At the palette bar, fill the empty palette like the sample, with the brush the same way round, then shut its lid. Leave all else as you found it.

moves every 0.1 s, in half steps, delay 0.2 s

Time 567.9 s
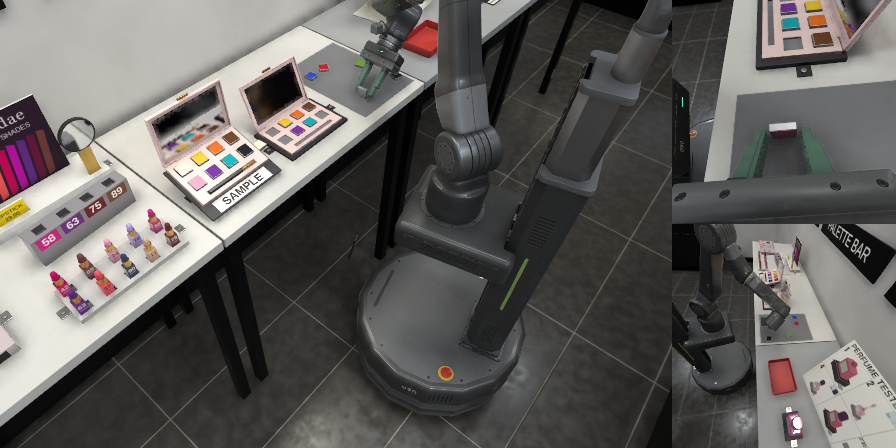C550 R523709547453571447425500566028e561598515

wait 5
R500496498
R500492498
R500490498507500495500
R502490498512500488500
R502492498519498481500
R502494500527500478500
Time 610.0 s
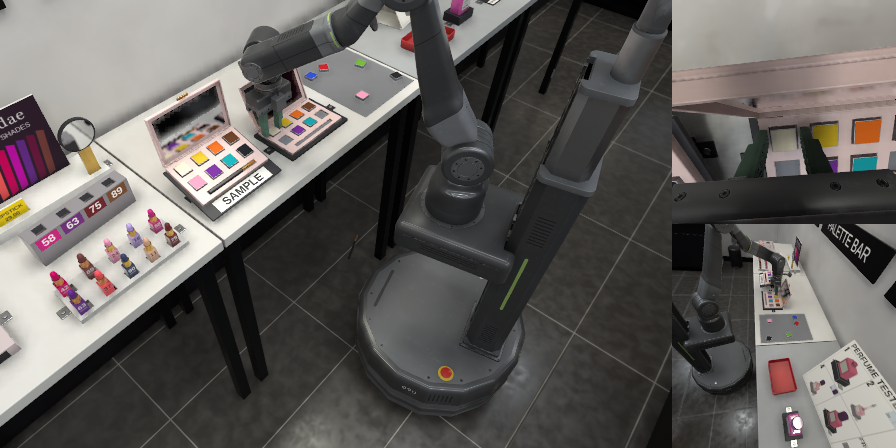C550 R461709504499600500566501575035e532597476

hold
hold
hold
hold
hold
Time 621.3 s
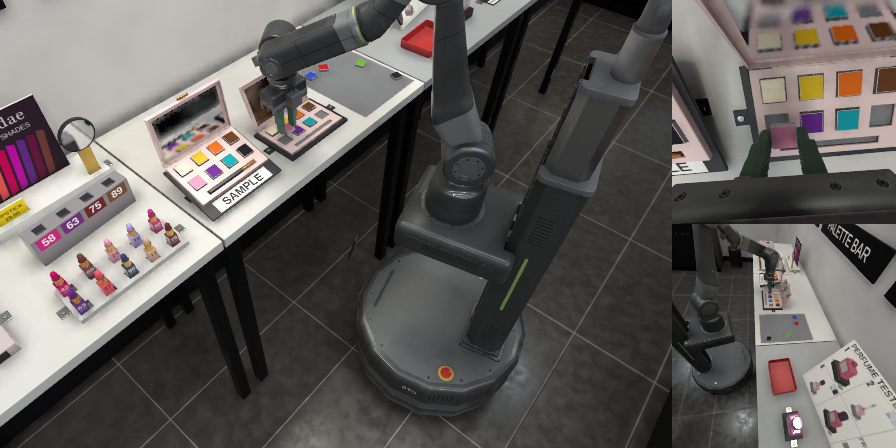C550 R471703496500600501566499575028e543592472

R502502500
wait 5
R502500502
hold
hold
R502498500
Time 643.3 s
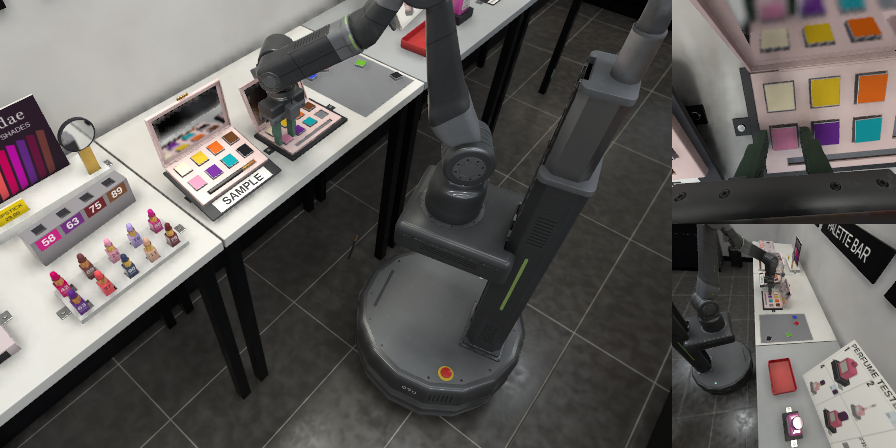C550 R470709496500600500566500575035e540593472

hold
hold
hold
hold
hold
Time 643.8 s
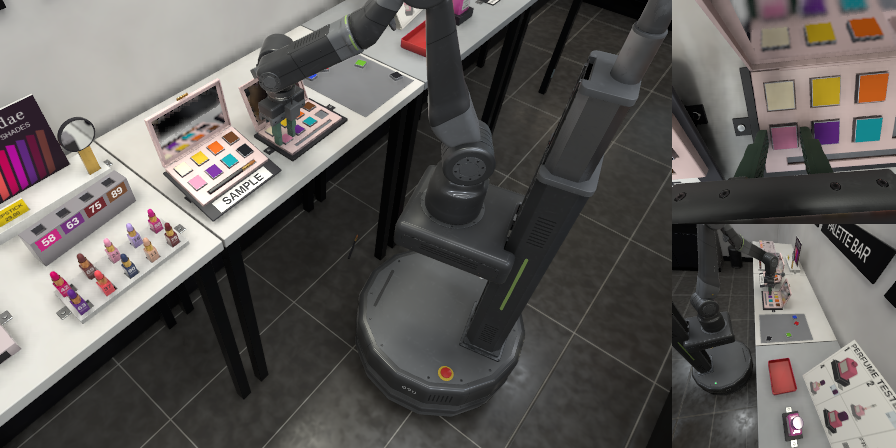C550 R470709496500600500566500575035e540593472

hold
R502500500
hold
hold
hold
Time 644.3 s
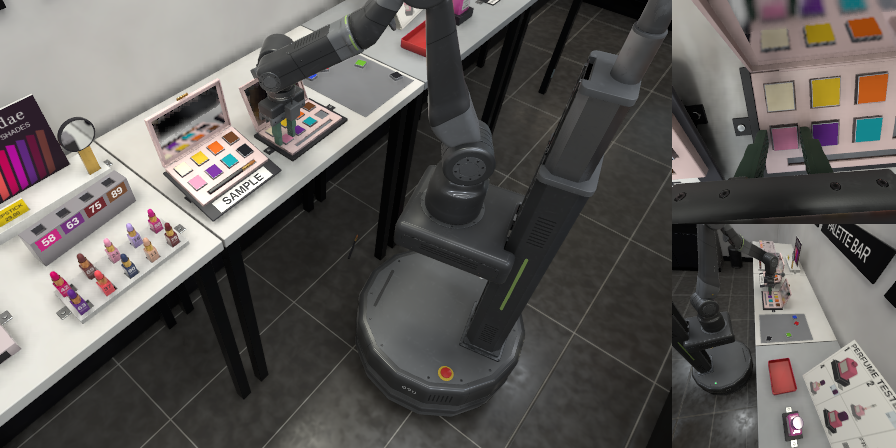C550 R470709496500600500566500575035e540593472

hold
hold
hold
hold
hold
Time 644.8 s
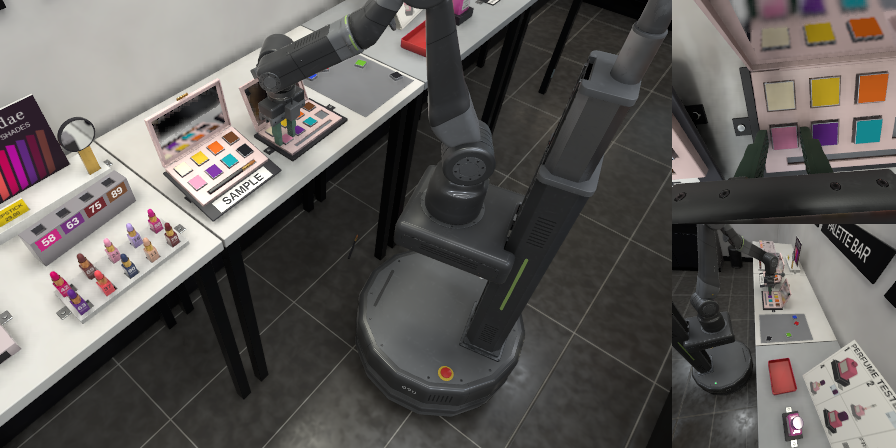C550 R470709496500600500566500575035e540593472

hold
hold
hold
hold
hold
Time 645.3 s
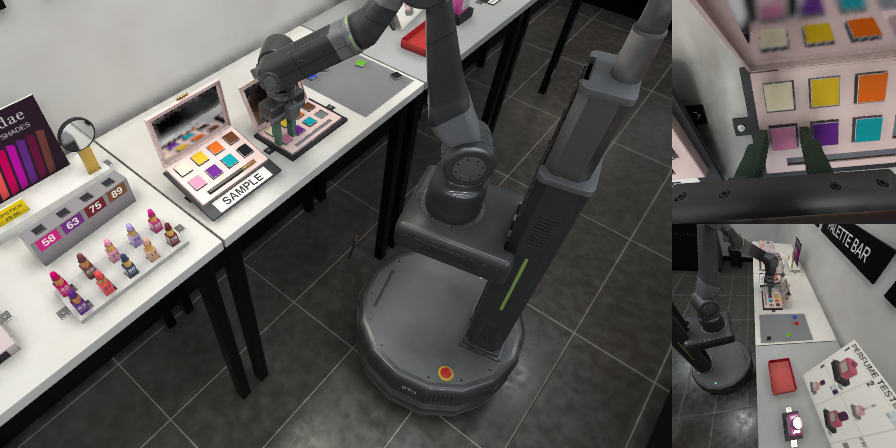C550 R470709496500600500566500575035e540593472

hold
hold
hold
hold
hold
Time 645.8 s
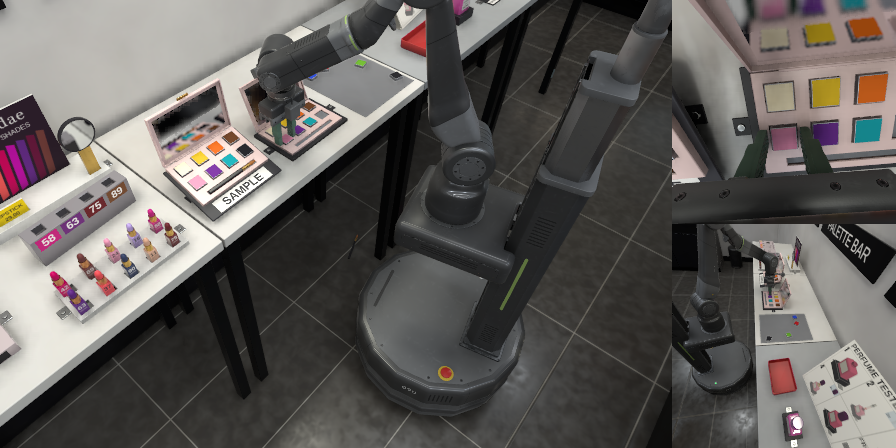C550 R470709496500600500566500575035e540593472

hold
hold
hold
hold
hold
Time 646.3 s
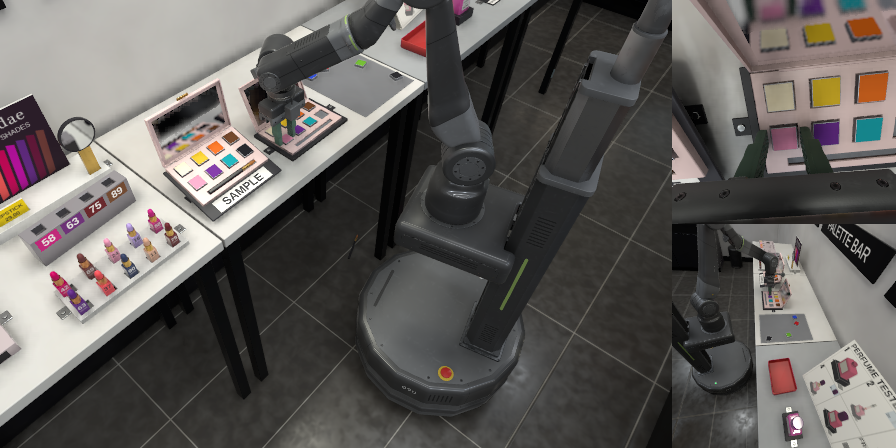C550 R470709496500600500566500575035e540593472

hold
hold
hold
hold
hold
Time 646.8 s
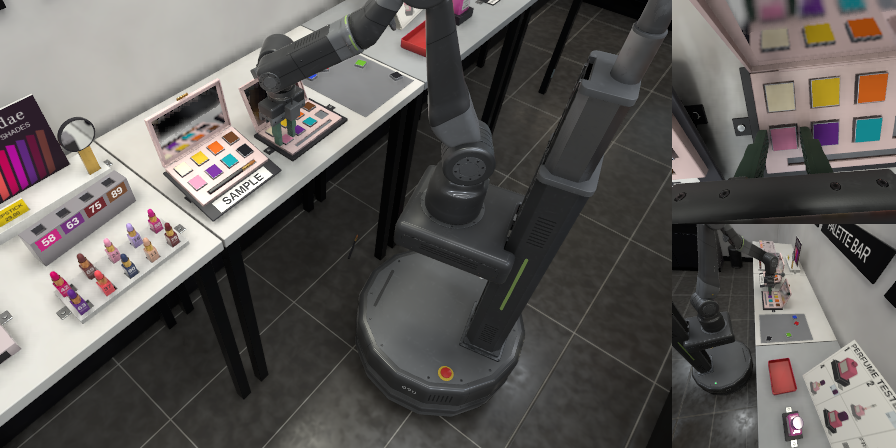C550 R470709496500600500566500575035e540593472

R502484500
R505468503
R523454521500502500500
R545450540500504500506
R564464559500506500500
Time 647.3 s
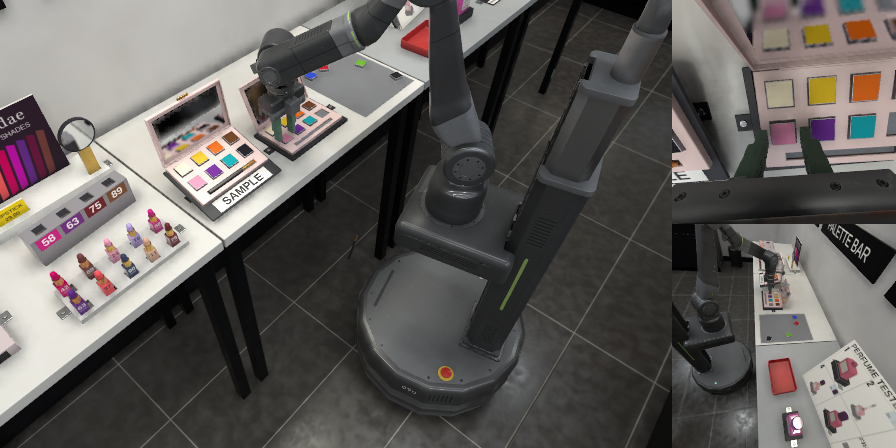C550 R472703498500600500567500575035e544592473

R575484569500508500500
R580496575500508500500
R580498575500508500500
R580498575502508500500
R580498575502508500500
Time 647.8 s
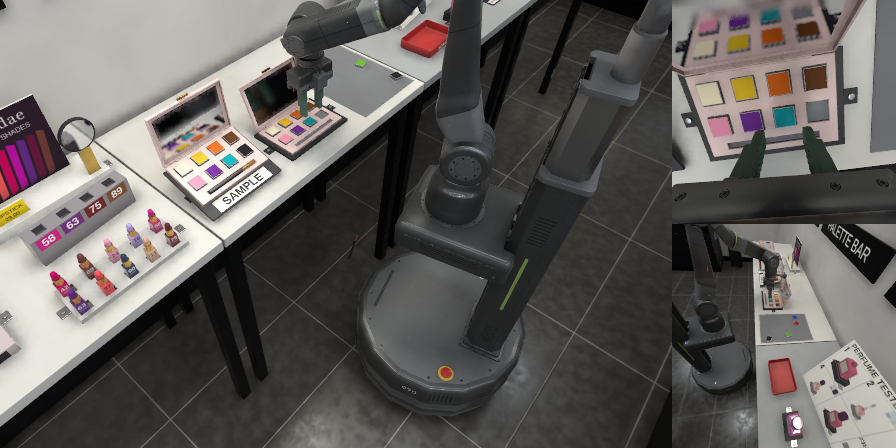C550 R491698516500600500571501570041e557588476

R580500575502508498500
R580500575500508498500
R580500575500508500500
R581500577502508500500
R581500577502508500500
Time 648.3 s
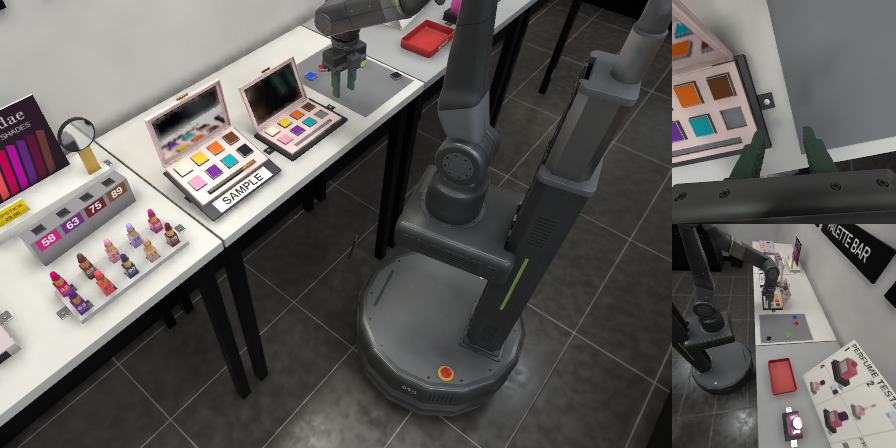C550 R512698536499600499576501564041e564587479

R581500577502508498500
R580500575502508498500
R578500575500508498500
R576504573500508500500
R571508570502508500500
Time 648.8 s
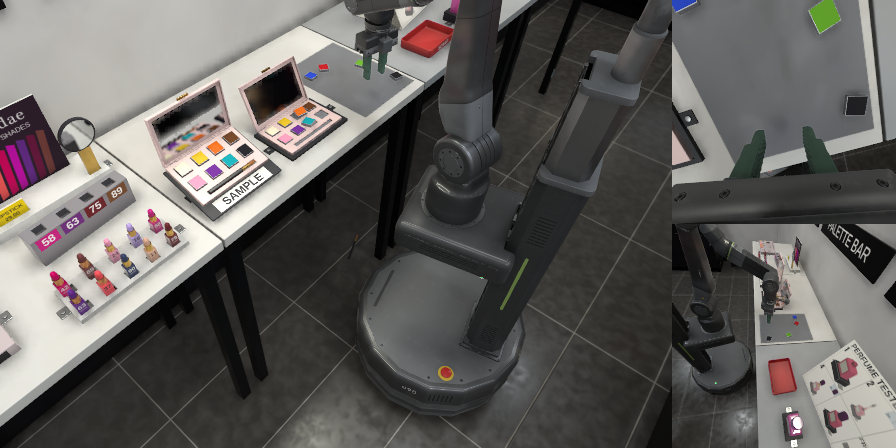C550 R533698556500600499581500559041e565588486

R561516555502506500500
R545522542502506498500
R526526526
R512522512
R502512502
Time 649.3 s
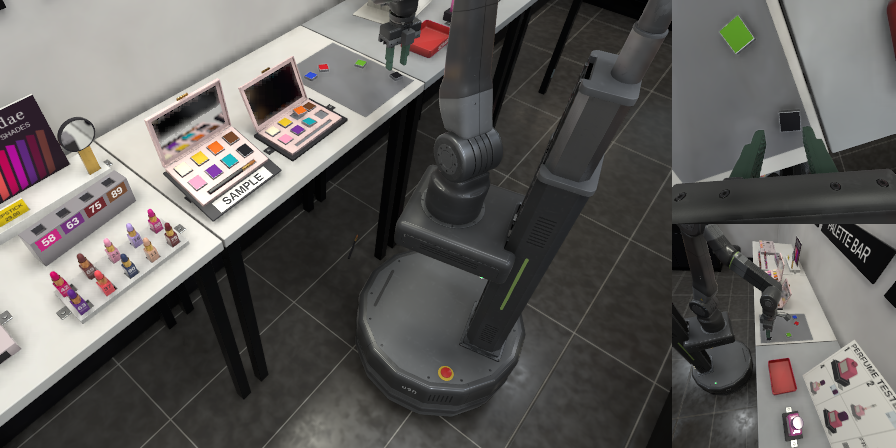C550 R547703569500600500584500554041e565590496

hold
hold
hold
hold
hold
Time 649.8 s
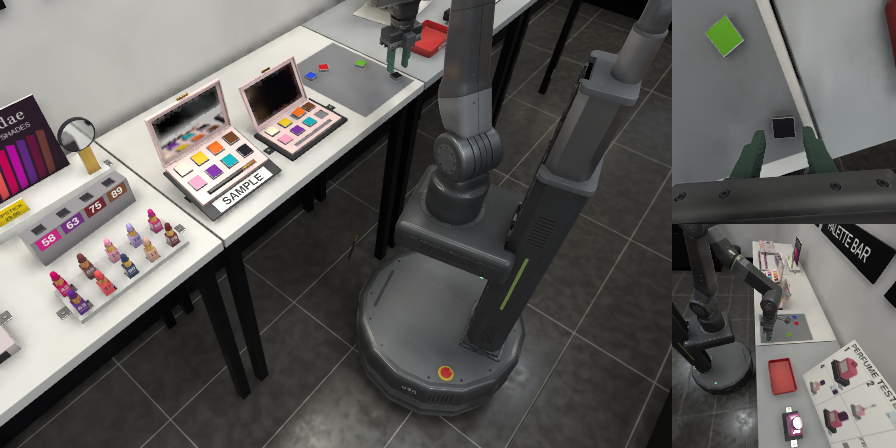C550 R548705570500600500584500554041e565591497

hold
hold
hold
hold
hold
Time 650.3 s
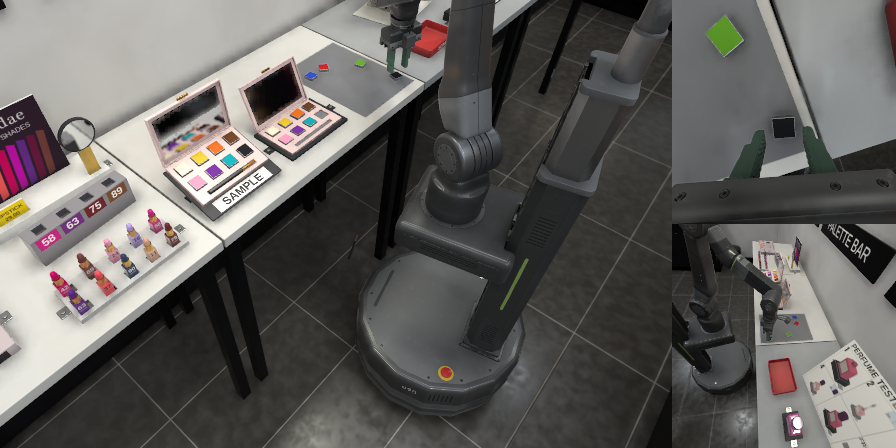C550 R548704570500600500584500554041e565591497

hold
hold
hold
hold
R500508498
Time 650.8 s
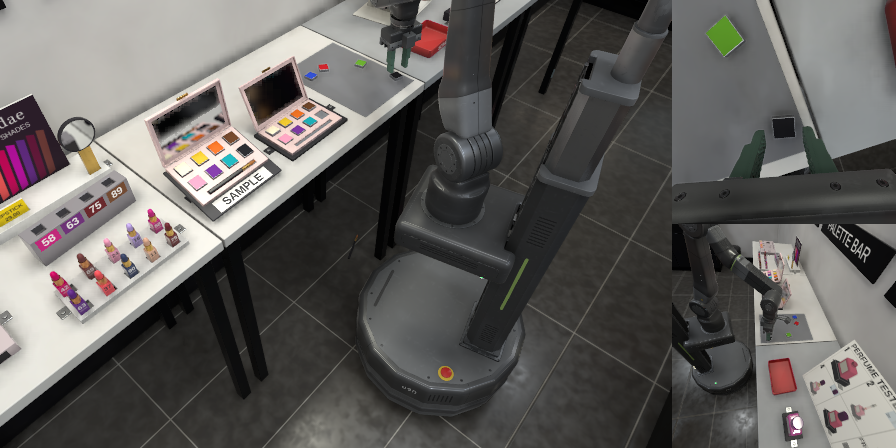C550 R548704570500600500584500554041e565591497

R500518498
R500524498
R500522498
R500516498
R500510498
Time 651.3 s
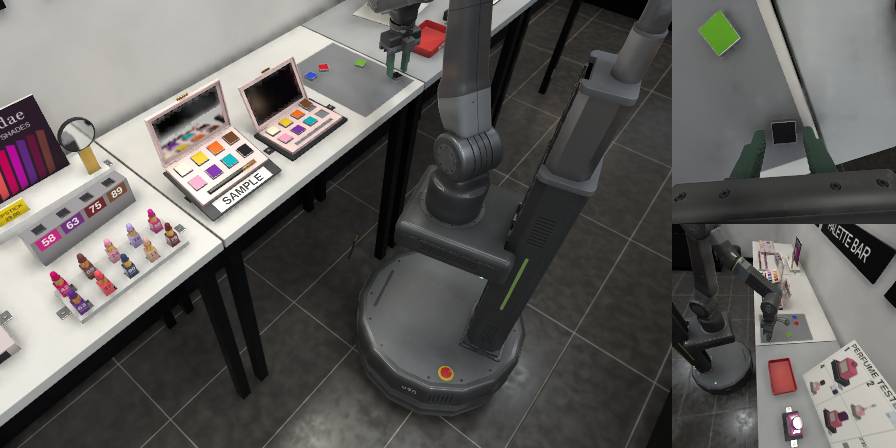C550 R548709570500600500584500554041e563592500

hold
hold
R500498498500500500485
hold
hold
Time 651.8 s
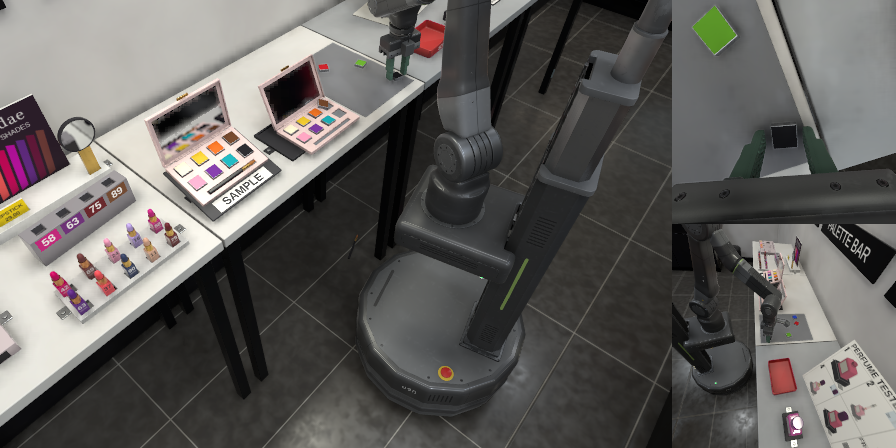C550 R548710570500600500584500554041e563592501

hold
hold
hold
hold
hold
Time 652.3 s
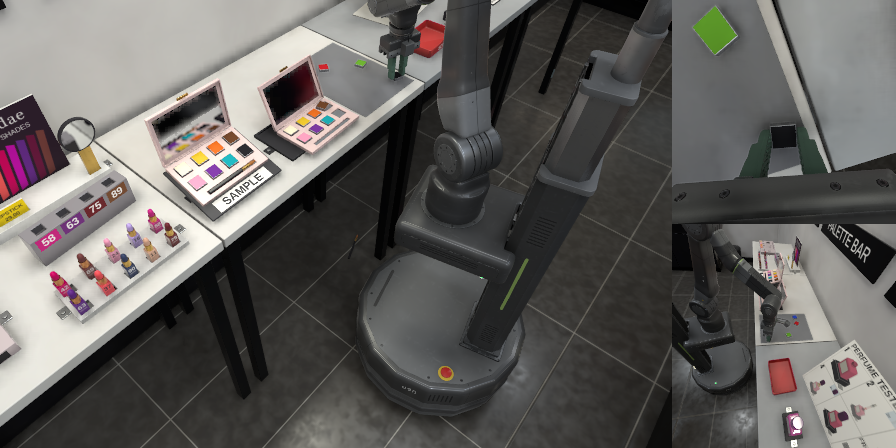C550 R548710570500600500584500554028e563592501

hold
hold
hold
hold
hold
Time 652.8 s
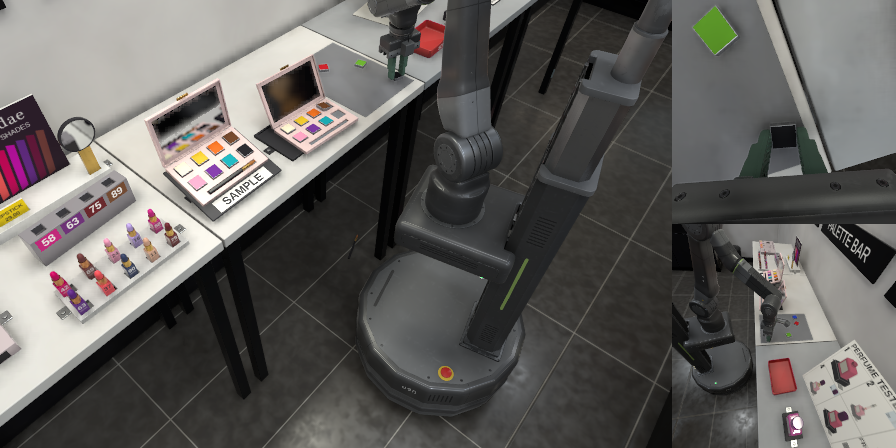C550 R548710570500600500584500554028e563592501

hold
hold
hold
hold
hold
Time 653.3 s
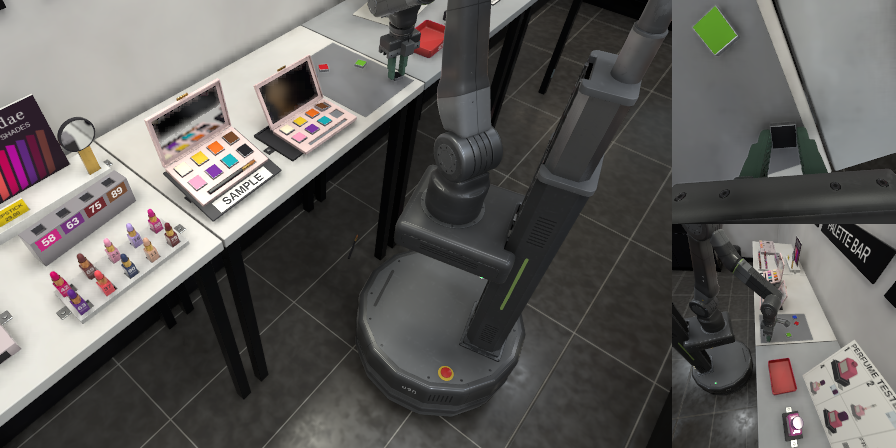C550 R548710570500600500584500554028e563592501

hold
hold
hold
hold
hold
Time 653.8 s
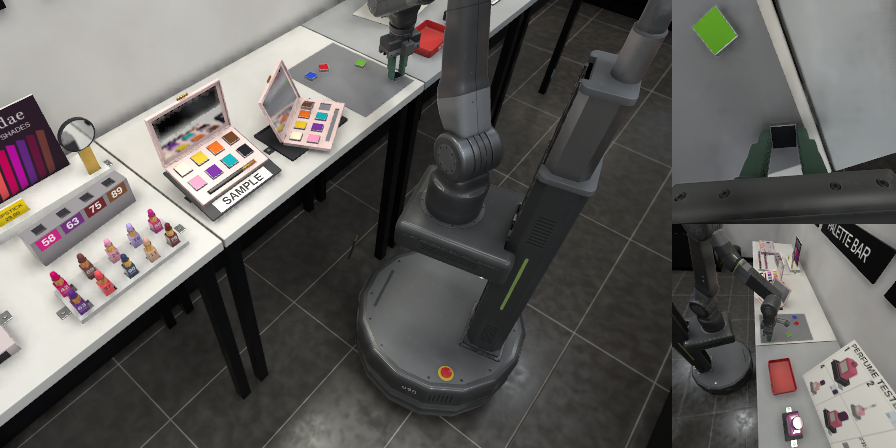C550 R548710570500600500584500554028e563592501

hold
hold
hold
hold
hold
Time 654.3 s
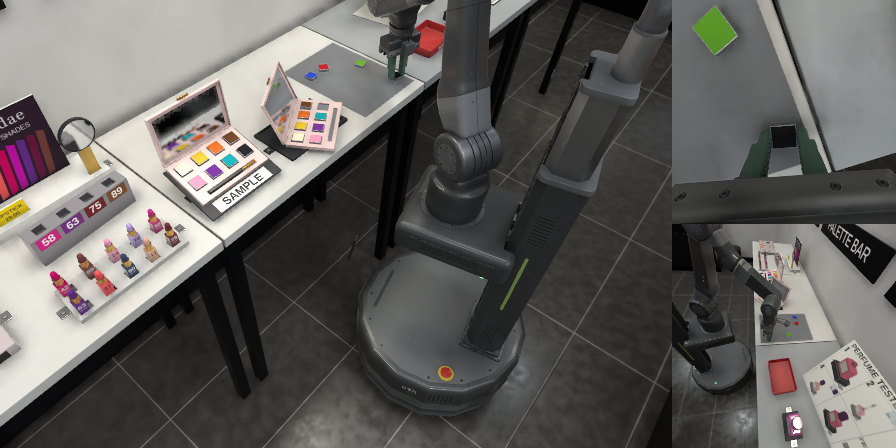C550 R548710570500600500584500554028e563592501

hold
hold
hold
hold
hold
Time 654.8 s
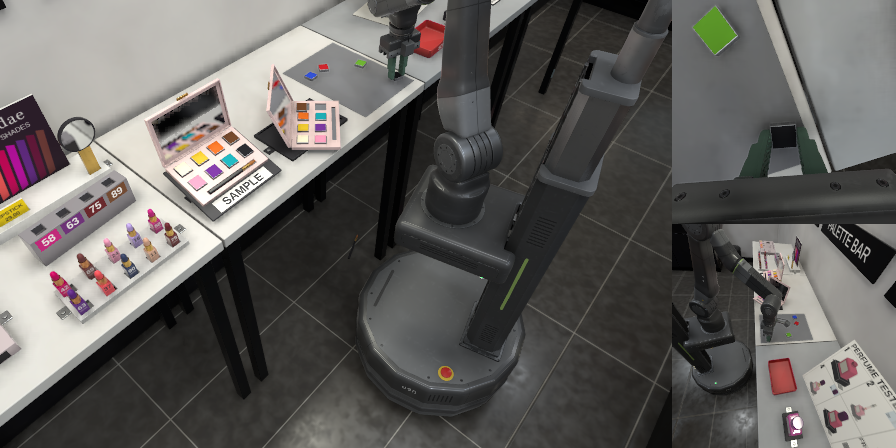C550 R548710570500600500584500554028e563592501

hold
hold
hold
hold
hold
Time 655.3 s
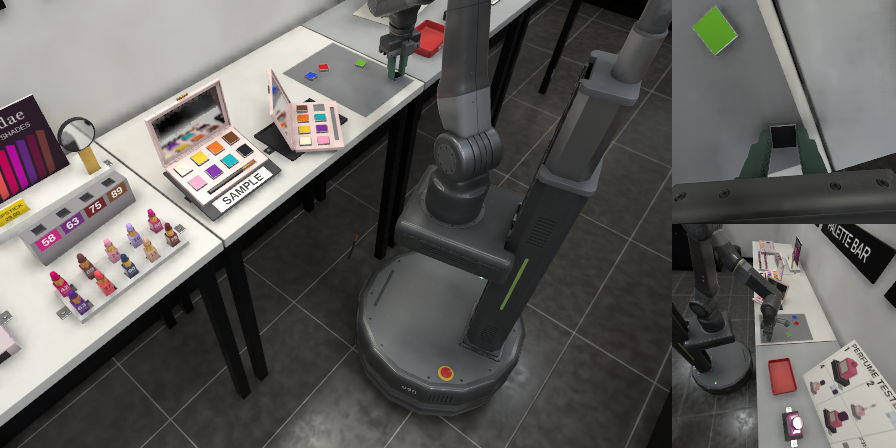C550 R548710570500600500584500554028e563592501

hold
hold
hold
hold
hold
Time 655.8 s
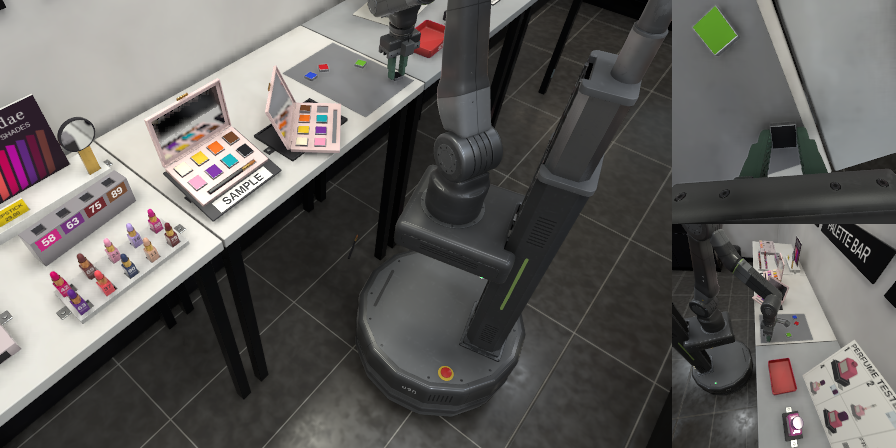C550 R548710570500600500584500554028e563592501

hold
hold
hold
hold
hold
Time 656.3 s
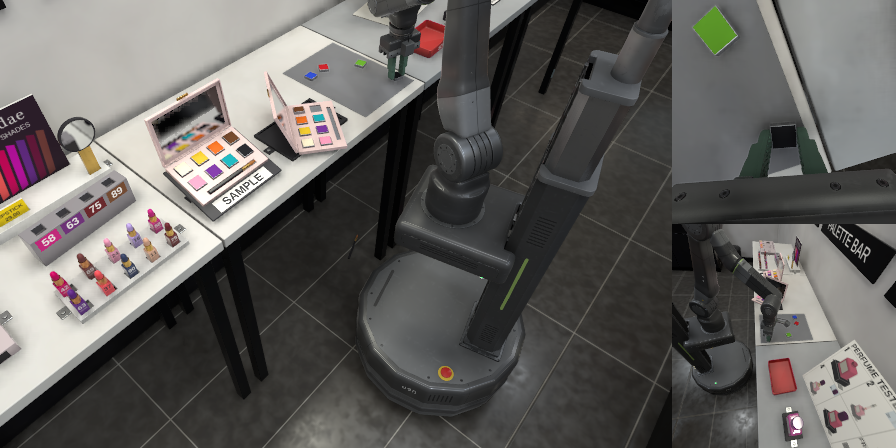C550 R548710570500600500584500554028e563592501

hold
hold
hold
hold
hold
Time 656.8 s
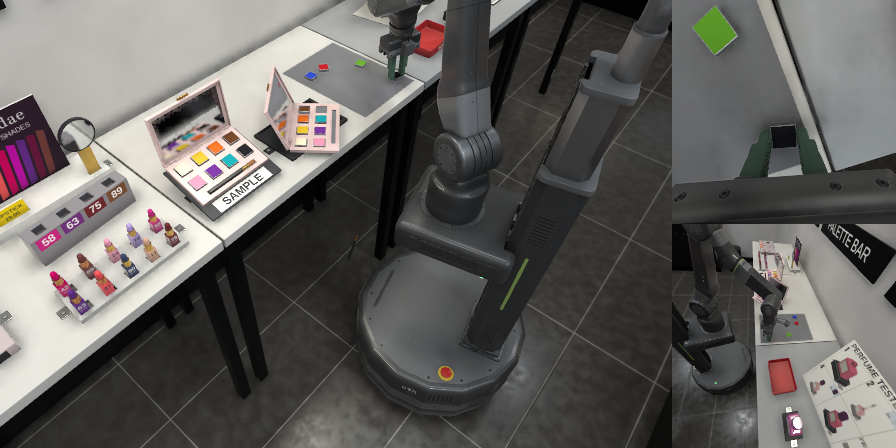C550 R548710570500600500584500554028e563592501

hold
hold
hold
hold
hold
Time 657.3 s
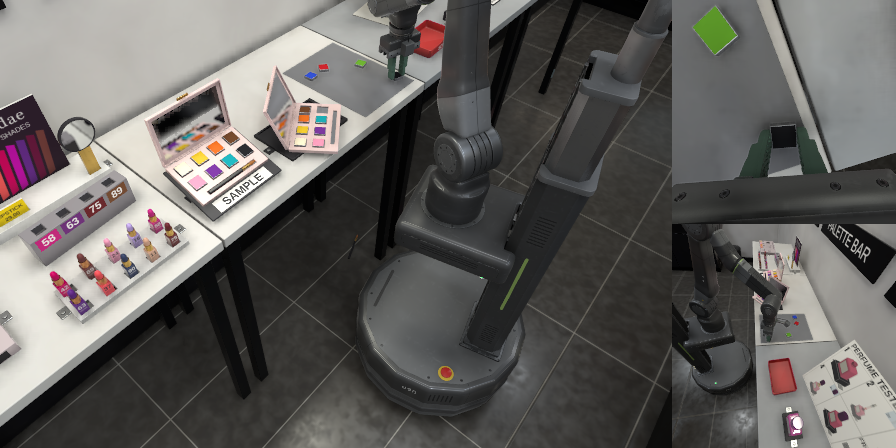C550 R548710570500600500584500554028e563592501

hold
hold
hold
hold
hold
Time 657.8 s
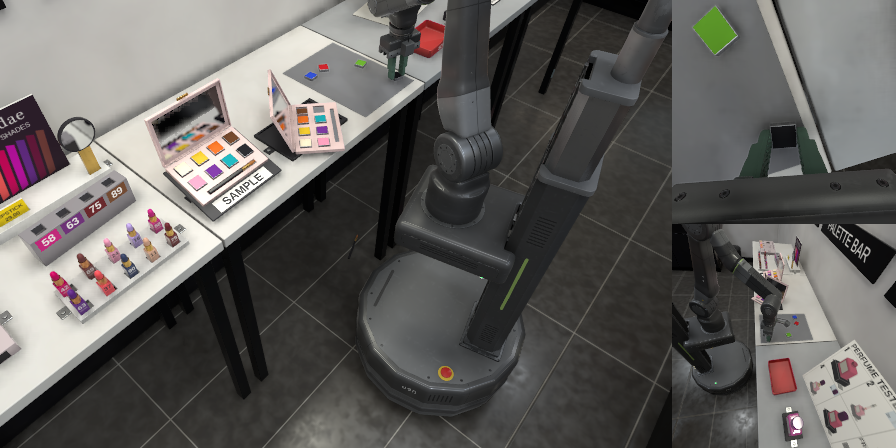C550 R548710570500600500584500554028e563592501

hold
hold
hold
hold
hold
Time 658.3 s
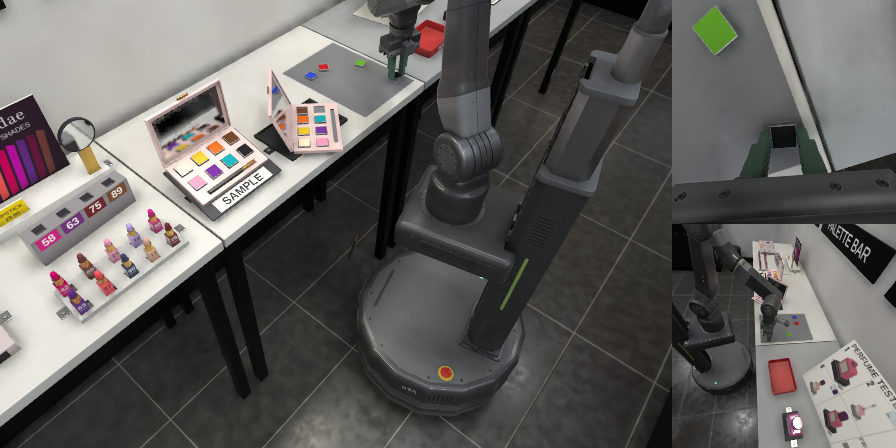C550 R548710570500600500584500554028e563592501

hold
hold
hold
hold
hold
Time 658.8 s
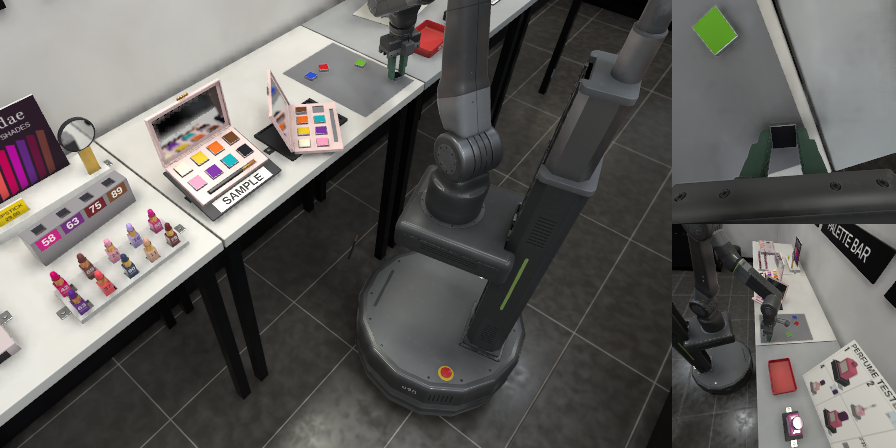C550 R548710570500600500584500554028e563592501

hold
hold
hold
hold
hold
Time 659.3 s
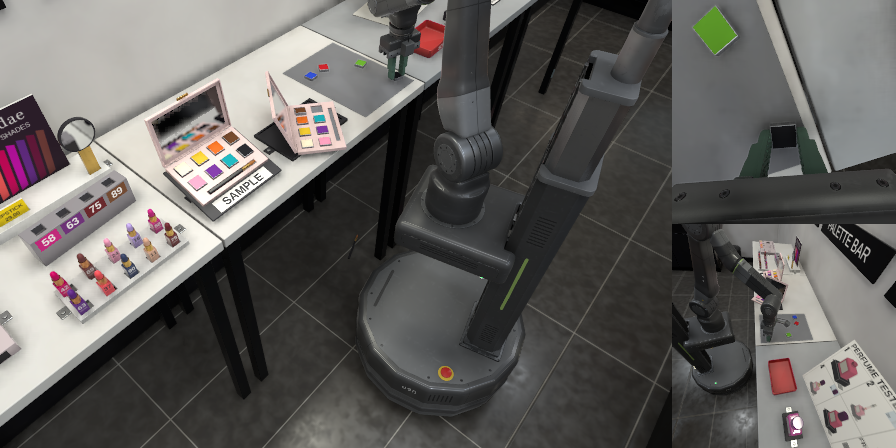C550 R548710570500600500584500554028e563592501

hold
hold
hold
hold
hold
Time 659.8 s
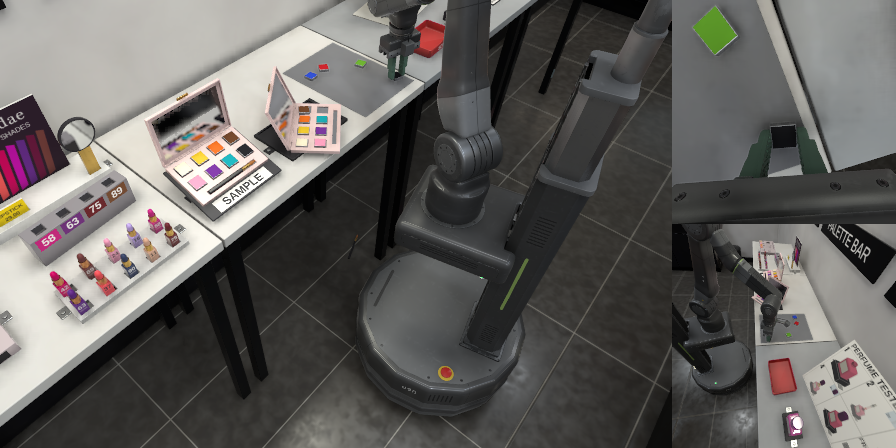C550 R548710570500600500584500554028e563592501

hold
hold
hold
hold
hold
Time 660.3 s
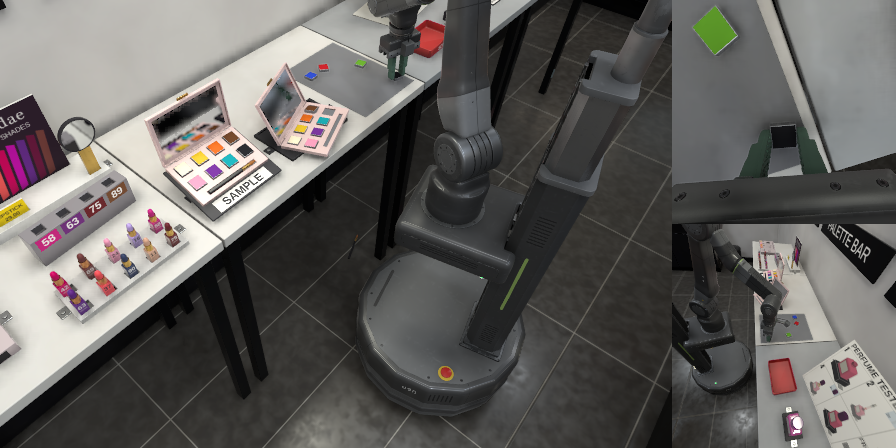C550 R548710570500600500584500554028e563592501

hold
hold
hold
hold
hold
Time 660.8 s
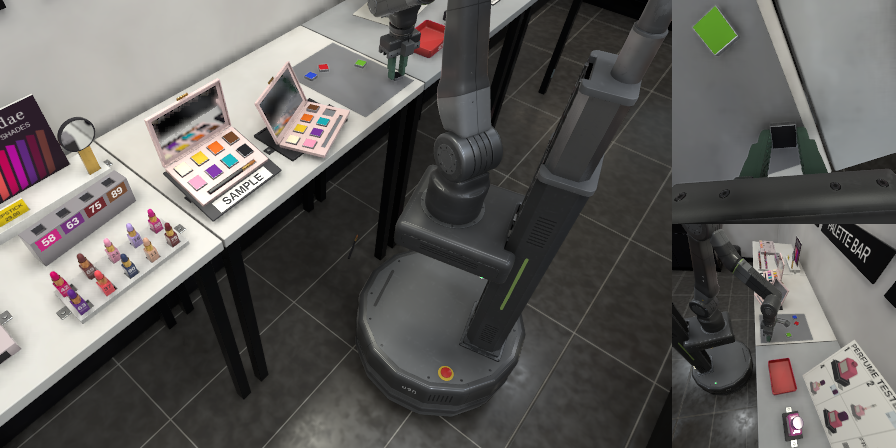C550 R548710570500600500584500554028e563592501

hold
hold
hold
hold
hold
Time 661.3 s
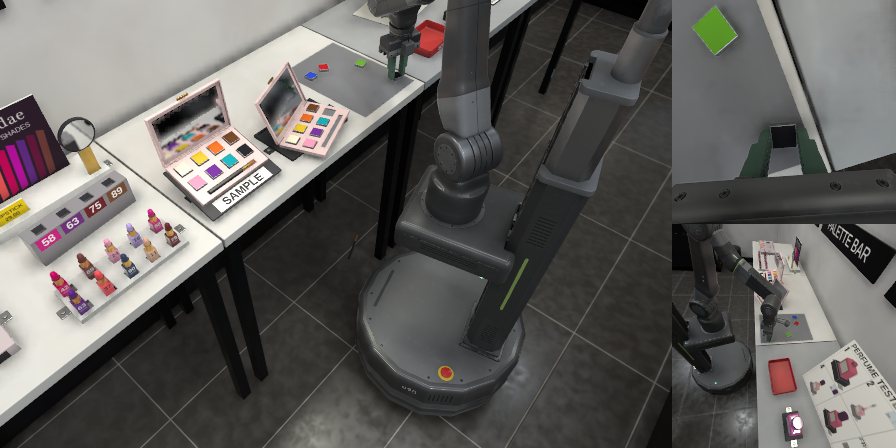C550 R548710570500600500584500554028e563592501

hold
hold
hold
hold
R500500498500500500506
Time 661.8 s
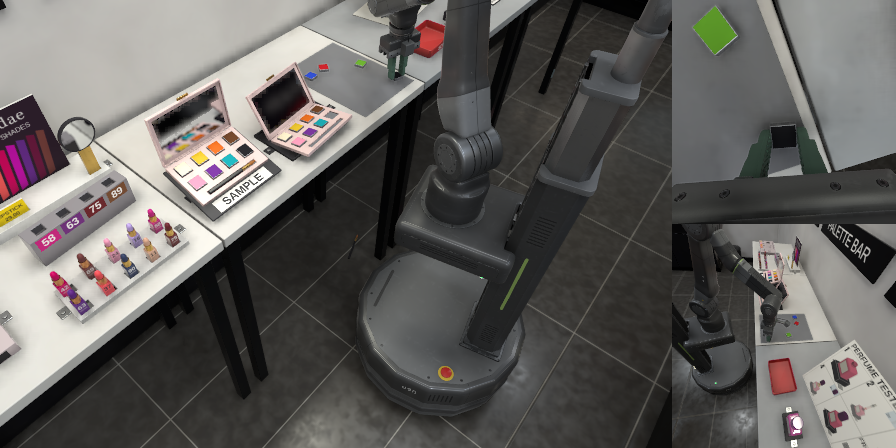C550 R548710570500600500584500554028e563592501

hold
hold
hold
hold
R502498500
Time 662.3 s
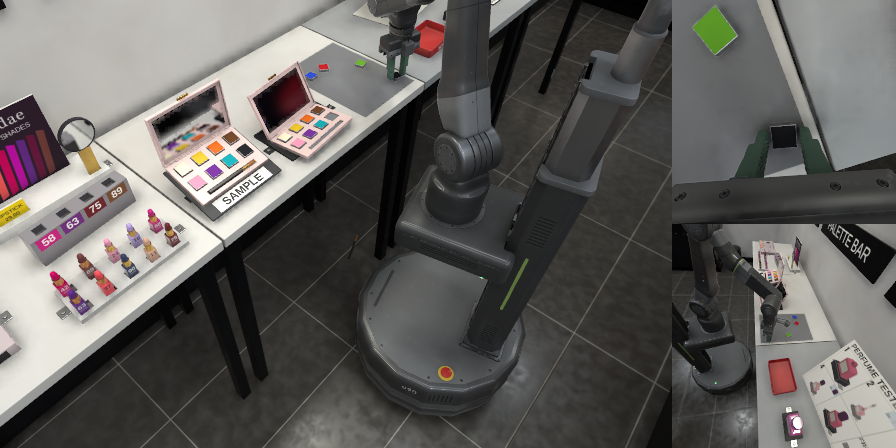C550 R548711570500600500584500554034e563592501

R502496500
R500484498
R495468495
R485452482500496502500
R469446466500492502500
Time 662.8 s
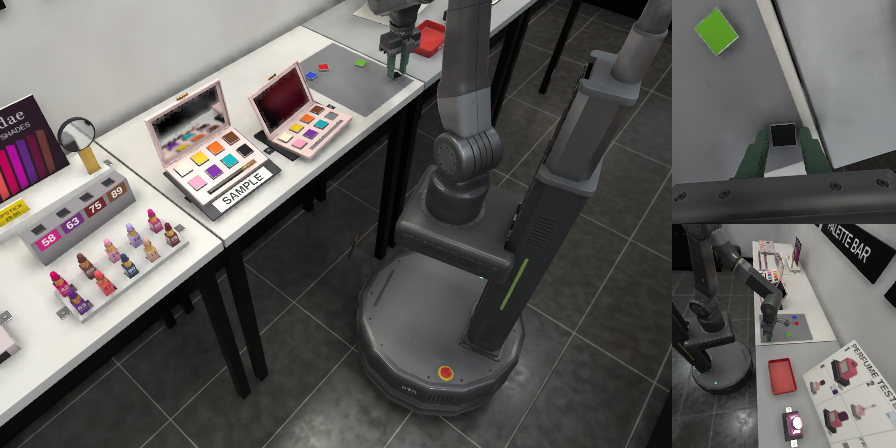C550 R547707570500600500584500554034e564591499

R449460445500486500500
R435482429500482500500
R427494422500482500500
R425498422500482500500
R426500424500480500500
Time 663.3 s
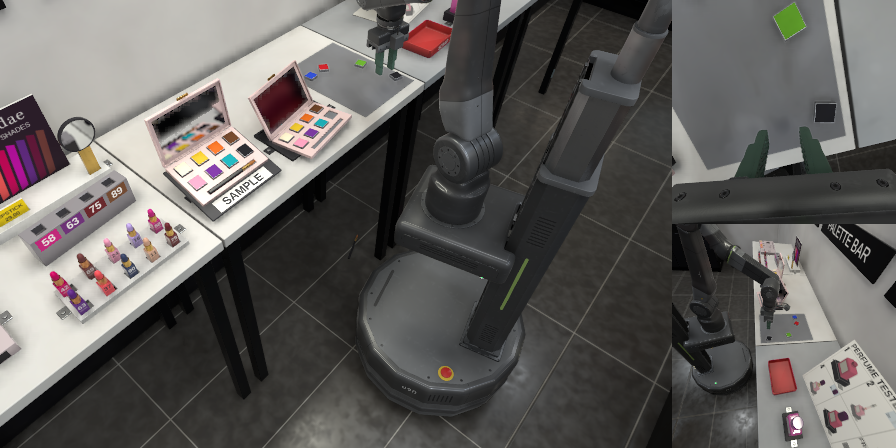C550 R534699555500600500577500564034e566588486

R426500424498480500500
R428500424498482500500
R428502424500482502500
R430504426500482502500
R435508435498482502500
